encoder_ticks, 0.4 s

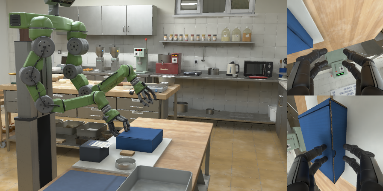R joints -42 -26 37 88 -4 -83 -110, 466 -1 78, 64 -2 -77, -77 2 -64, 41, tips 19 -29 146, 18 28 146, -18 29 146, -18 -29 146. L joints 2 -14 39 101 28 -104 -75, 572 232 223, 64 9 -77, 17 95 26, 40, tips 18 28 147, 18 -28 146, -18 -28 146, -18 28 146. Torso joints 840. Base. Camera 1080 -1699 591, -27 95 -16, 96 28 1
1571,1750,2473,3050,2001,1100,799,41,19,-29,146,18,28,146,-18,29,146,-18,-29,146,2067,1887,2493,3198,2370,863,1191,40,18,28,147,18,-28,146,-18,-28,146,-18,28,146,840,0,0,2048

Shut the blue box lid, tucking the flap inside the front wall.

1571,1754,2464,3041,1994,1115,800,40,18,-27,146,18,29,146,-18,28,147,-18,-26,146,2067,1889,2492,3197,2370,864,1192,39,18,28,147,18,-28,146,-18,-28,146,-18,27,146,840,0,0,2048
